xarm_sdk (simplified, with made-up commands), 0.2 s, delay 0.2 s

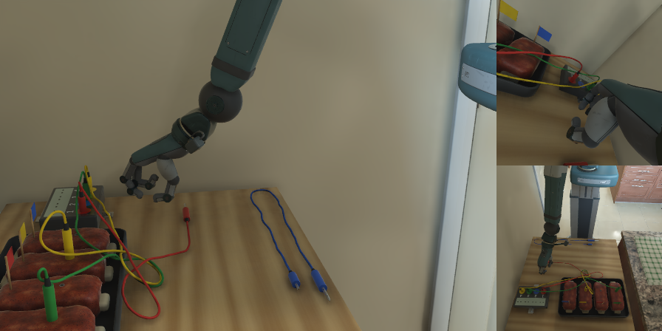R 663 -181 47, 13 2 -99, 92 -39 11, 10, tips 17 29 106, 18 65 108, 6 43 74. Base. Camera 583 795 444, -10 -94 -32, -99 11 0
arm.set_servo_cartesian([663.2, -181.2, 47.2, 173.7, -3.9, 67.4])
arm.set_gripper_position(87)
arm.move_thumb(17.4, 29.2, 106.4)
arm.move_index(17.5, 64.6, 107.6)
arm.move_middle(5.8, 43.4, 74.1)
base.move(0.0, 0.0, 0.0)

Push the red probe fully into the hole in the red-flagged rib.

arm.set_servo_cartesian([649.8, -181.7, 40.0, 178.9, 3.8, 76.5])
arm.set_gripper_position(90)
arm.move_thumb(17.4, 29.6, 106.1)
arm.move_index(17.4, 64.4, 107.6)
arm.move_middle(5.8, 43.5, 74.0)
